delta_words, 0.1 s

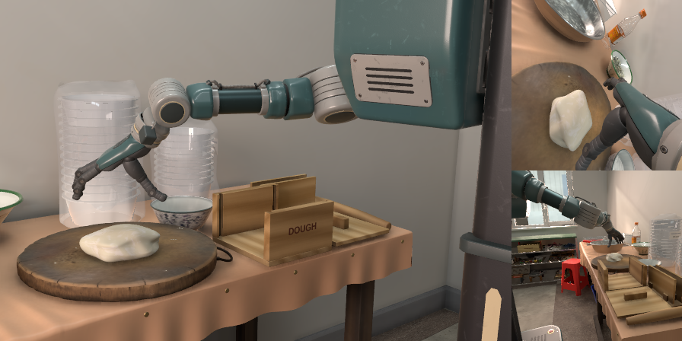R -253 314 1173, 3 98 20, -100 2 7, 96, tips 17 -35 108, 21 130 107, 4 131 108, -12 131 104, -31 125 84. Base. Camera 446, 0 21 98, 100 -2 0

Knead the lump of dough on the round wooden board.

R down 1 near 1 tipaway 1 ccw 2t498499499i500500500m500500500r500500500l500500500 B500500500
